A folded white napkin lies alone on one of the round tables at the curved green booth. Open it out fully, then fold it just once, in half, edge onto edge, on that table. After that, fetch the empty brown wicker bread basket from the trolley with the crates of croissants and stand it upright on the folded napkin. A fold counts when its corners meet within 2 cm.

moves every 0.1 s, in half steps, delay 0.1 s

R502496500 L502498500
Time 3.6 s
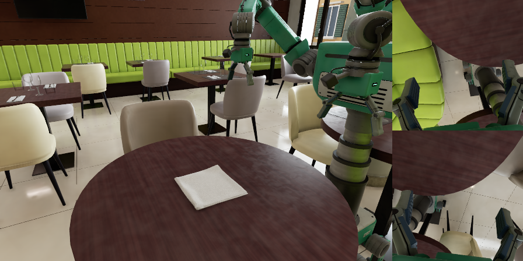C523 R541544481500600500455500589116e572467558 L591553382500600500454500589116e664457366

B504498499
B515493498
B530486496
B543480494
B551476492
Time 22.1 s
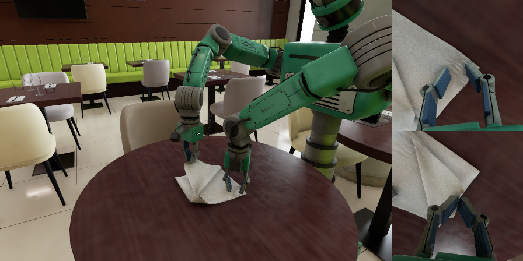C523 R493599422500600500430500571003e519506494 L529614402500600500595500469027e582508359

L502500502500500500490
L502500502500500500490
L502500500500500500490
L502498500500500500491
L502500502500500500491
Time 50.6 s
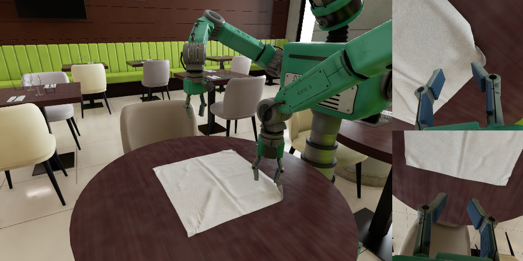C523 R497569456500600500409500458036e516489535 L553605400500600499597500474046e594498348

L528520494e504514488
L532508492
L528504492
L524508494
L518512496
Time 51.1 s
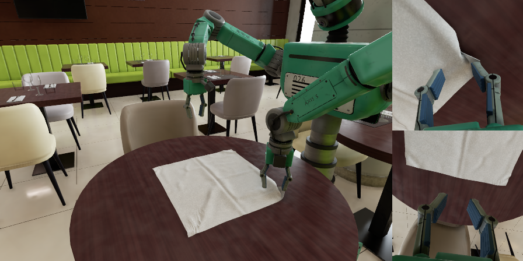C523 R497569456500600500409500458036e516489535 L559609398500600500597500474046e596499345

L514516498
L510516498
L508516500
L504514500
L502512500
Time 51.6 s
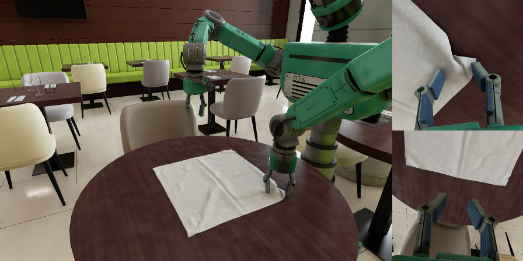C523 R497569456500600500409500458036e516489535 L561614398500600500597500474046e594501345

L502506500
hold
hold
L508504498500500500523
L514506496
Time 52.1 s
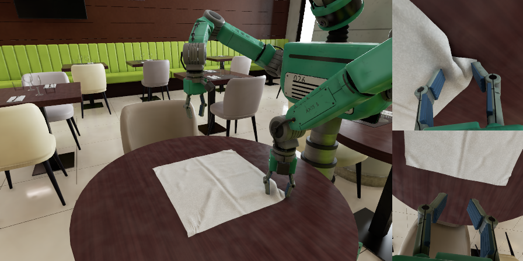C523 R497569456500600500409500458036e516489535 L561614398500600500597500474046e594501346

L518506496
L520506496
hold
L506504498
Le498512496
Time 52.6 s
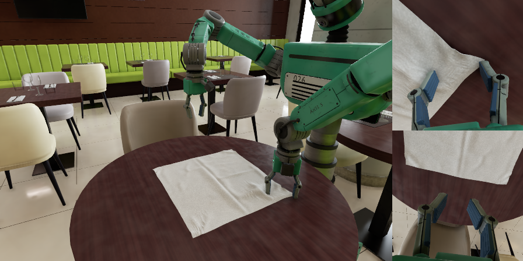C523 R497569456500600500409500458036e516489535 L564615397499600500597501474068e595501345

L504500498
L504482498
L502460500
L490436504e520468498
R504496502 L482430506e518470500
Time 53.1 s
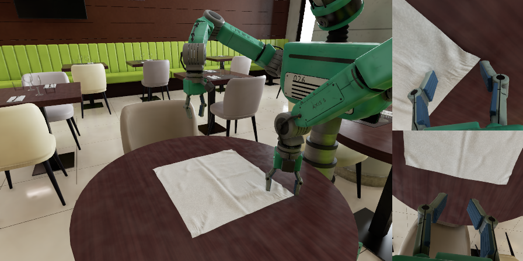C523 R497569456500600500409500458036e516489535 L563608397500600500597500474069e598497344

L484450506e512480500
Le502496502
hold
hold
L502498500
